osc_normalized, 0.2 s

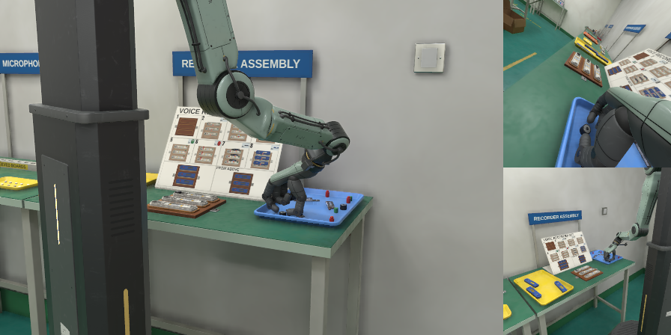R 460 88 10, -1 5 -100, -19 98 5, 13, tips 23 33 129, 24 79 131, 8 53 90, -13 48 79. Base. Camera -462 -854 399, 64 75 -19, 76 -65 1

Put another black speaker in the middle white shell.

[-0.003, 0.003, -0.025, 0.003, 0.004, -0.005, 0.77, 0.000, 0.000, 0.000, 0.000, 0.000, 0.000, 0.000, 0.000, 0.000, 0.000, 0.000, 0.000, 0.000, 0.000, 0.000]
